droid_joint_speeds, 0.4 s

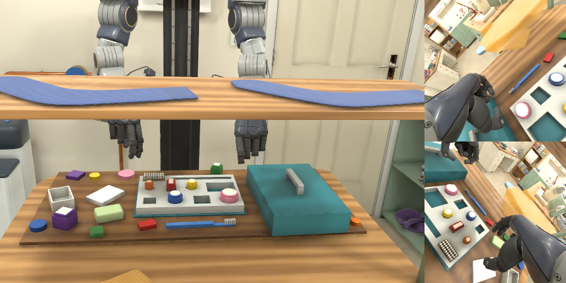R joints 32 25 -40 107 22 -88 -4, 495 -151 152, 1 0 -100, 93 36 1, 59, tips 15 10 124, 24 84 125, 6 84 125, -10 40 66, -22 39 60. L joints 14 37 -32 88 14 -83 10, 580 121 151, -1 0 -100, -98 19 1, 17, tips 17 -25 107, 17 -69 108, 6 -44 74, -10 -40 66, -21 -39 60. Torso joints 688. Base. Camera 1468 -67 541, -93 12 -35, 11 99 4

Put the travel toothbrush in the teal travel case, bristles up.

[0.62, -0.05, 0.30, -0.03, 0.61, -0.24, -1.05, 0.39, 0.000, 0.000, 0.000, 0.000, 0.000, 0.000, 0.000, 0.000, 0.000, 0.000, 0.000, 0.000, 0.000, 0.000, 0.000, -0.64, 0.38, -0.02, -0.85, -0.39, 0.29, 0.85, 0.83, 0.000, 0.000, 0.000, 0.000, 0.000, 0.000, 0.000, 0.000, 0.000, 0.000, 0.000, 0.000, 0.000, 0.000, 0.000, 0.000, 0.000, 0.000, 0.000]
